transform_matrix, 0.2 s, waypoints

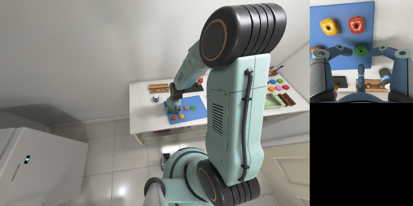R 375 91 42, 0 0 -100, 37 93 0, 46, tips 0 -31 133, 27 15 132, -28 15 132. Base. Camera 35 211 731, 49 0 -87, 1 -100 0
matrix: -0.929 0.370 0.004 0.375 0.370 0.929 0.002 0.091 -0.002 0.003 -1.000 0.042; gripper: 0.046; thumb: 0.000 -0.031 0.133; index: 0.027 0.015 0.132; middle: -0.028 0.015 0.132
base: 0.000 0.000 0.000

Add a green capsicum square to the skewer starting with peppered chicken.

matrix: -0.929 0.370 0.003 0.376 0.370 0.929 0.002 0.092 -0.002 0.003 -1.000 0.029; gripper: 0.047; index: 0.026 0.015 0.132; middle: -0.027 0.015 0.132
